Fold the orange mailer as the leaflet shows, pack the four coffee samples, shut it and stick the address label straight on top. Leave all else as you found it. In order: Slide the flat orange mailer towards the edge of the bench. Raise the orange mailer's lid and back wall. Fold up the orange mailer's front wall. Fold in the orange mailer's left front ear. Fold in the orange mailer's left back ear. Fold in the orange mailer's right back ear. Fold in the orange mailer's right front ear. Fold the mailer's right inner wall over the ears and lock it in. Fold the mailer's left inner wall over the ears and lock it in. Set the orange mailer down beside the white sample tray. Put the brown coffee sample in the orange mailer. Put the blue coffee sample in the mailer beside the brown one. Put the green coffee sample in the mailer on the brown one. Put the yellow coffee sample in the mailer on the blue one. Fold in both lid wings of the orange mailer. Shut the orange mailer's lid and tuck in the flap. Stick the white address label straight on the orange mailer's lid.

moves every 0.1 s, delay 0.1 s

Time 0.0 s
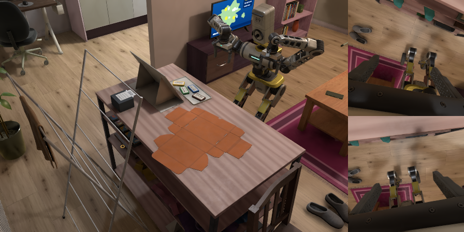C539 R585753721500600500431500572110e576711791 L652747671500600500431500572110e722710677

hold
R500499500 L500499500
R500495500e500495500 L500495500e500495500
R500490500e500489500 L500490500e500489500
R500485500e500484500 L500485500e500484500
R500481500e500481500 L500481500e500481500
R500477500e500479500 L500477500e500479500
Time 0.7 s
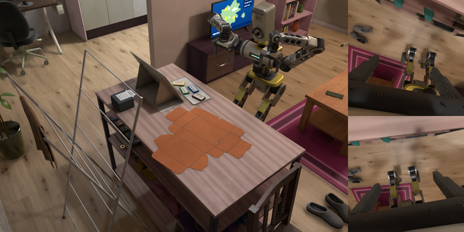C539 R585748721500600500431500572110e576705791 L652742671500600500431500572110e722704677

R500474500e501478499 L500473500e499477501
R500475500e501478499 L500475500e499478501
R500478500e500479500 L500478500e500479501
R500480500e500480500 L500480500e500480500
R500481500e500480500 L500481500e500480500
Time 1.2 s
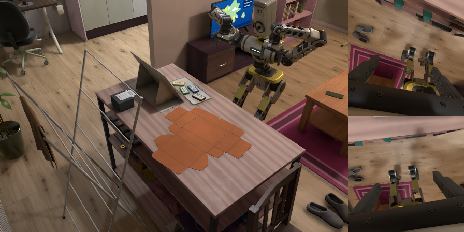C539 R585736721500600500431500572110e577695791 L652729671500600500431500572110e721694677

R500481500e500480500 L500481500e500480500
R500481500e500480500 L500481500e500480500
R500480500e500480500 L500480500e500480500
R500480500e500480500 L500480500e500480500
R500479500e500480500 L500480500e500480500
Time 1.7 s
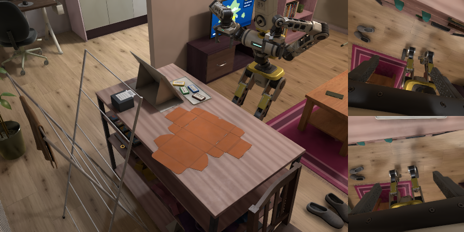C539 R585725721500600500431500572110e577684791 L652719671500600500431500572110e721683677

R500481500e500480500 L500481500e500480500
R500480500e500480500 L500480500e500480500
R500481500e499480500 L500481500e500480500
R500479500e500480500 L500479500e500480500
R500481500e500480500 L500481500e500481499
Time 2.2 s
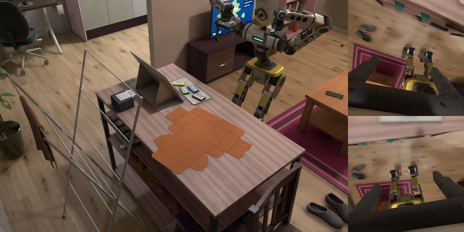C539 R585714721500600500431500572110e577673791 L652708671500600500431500572110e721672677

R500481500e500480500 L500481500e500480500
R500481500e500480500 L500480500e500480500
R500481500e500480500 L500480500e500480500
R500480500e500480500 L500480500e500480500
R500480500e499480500 L500481500e500480500
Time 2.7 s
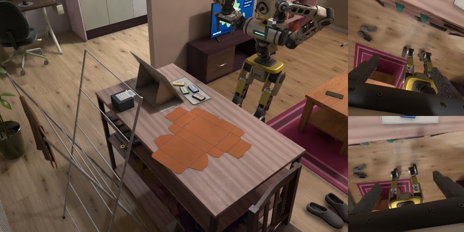C539 R585703721500600500431500572110e577662791 L652697671500600500431500572110e722661677

R500482500e499480500 L500483500e501480499
R500487500e498482501 L500487500e501483498
R500493500e499489501 L500492500e501490499
hold
hold
